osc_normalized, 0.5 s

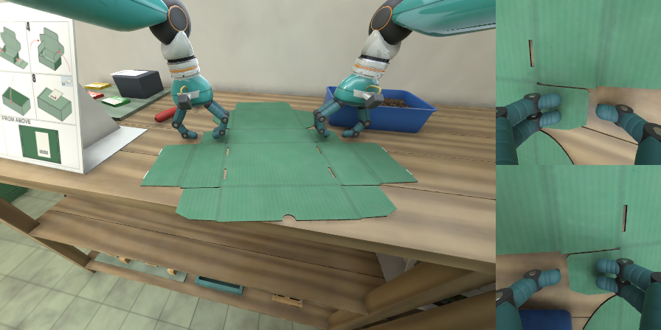R 603 -194 6, -2 13 -99, -8 99 13, 40, tips 0 -29 129, 12 28 130, -12 28 130. L 572 144 6, 0 -12 -99, -10 99 -12, 40, tips 0 29 130, 12 -28 131, -12 -28 131. Base. Head 4 40. Camera 193 6 239, 76 5 -65, 7 -100 0

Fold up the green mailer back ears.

[0.001, 0.017, -0.039, 0.000, 0.000, 0.000, 0.36, 0.000, 0.000, 0.000, 0.000, 0.000, 0.000, 0.000, 0.000, 0.000, 0.001, -0.018, -0.042, 0.000, 0.000, 0.000, 0.37, 0.000, 0.000, 0.000, 0.000, 0.000, 0.000, 0.000, 0.000, 0.000, 0.000, 0.000, 0.000, 0.000, 0.000]
